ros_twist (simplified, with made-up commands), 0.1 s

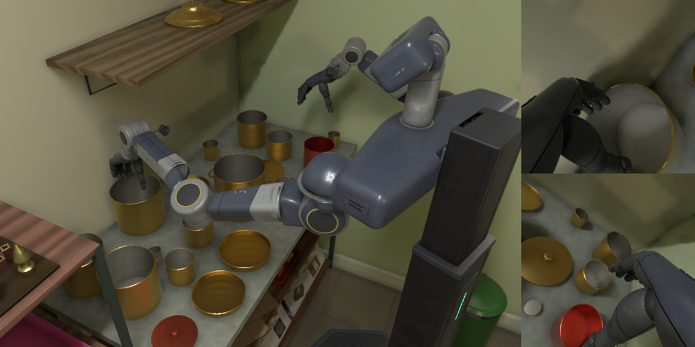R 539 -261 285, 0 0 -100, 97 24 0, 96, tips 15 -12 123, 21 106 124, 4 106 125, -13 107 122, -28 104 102. L 726 348 172, -5 0 -100, -100 -2 5, 78, tips 15 0 124, 21 -93 125, 4 -93 125, -12 -94 122, -27 -95 107. Base. Camera -352 776 970, 61 -54 -58, -67 -74 -1

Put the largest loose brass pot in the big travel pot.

right_twist: {linear: {x: 0.000, y: 0.000, z: 0.000}, angular: {x: 0.00, y: 0.00, z: 0.00}}
right_gripper: {position: 0.096}
right_thumb: {thumb_x: 0.000, thumb_y: 0.000, thumb_z: 0.000}
right_index: {index_x: 0.000, index_y: 0.000, index_z: 0.000}
right_middle: {middle_x: 0.000, middle_y: 0.000, middle_z: 0.000}
right_ring: {ring_x: 0.000, ring_y: 0.000, ring_z: 0.000}
right_little: {little_x: 0.000, little_y: 0.000, little_z: 0.000}
left_twist: {linear: {x: -0.003, y: -0.006, z: -0.177}, angular: {x: -0.04, y: 0.00, z: 0.00}}
left_gripper: {position: 0.071}
left_thumb: {thumb_x: 0.001, thumb_y: -0.025, thumb_z: -0.003}
left_index: {index_x: 0.000, index_y: 0.012, index_z: 0.000}
left_middle: {middle_x: 0.000, middle_y: 0.000, middle_z: 0.000}
left_ring: {ring_x: 0.000, ring_y: 0.017, ring_z: 0.000}
left_little: {little_x: 0.000, little_y: 0.000, little_z: 0.000}
cmd_vel: {linear: {x: 0.000, y: 0.000}, angular: {z: 0.00}}
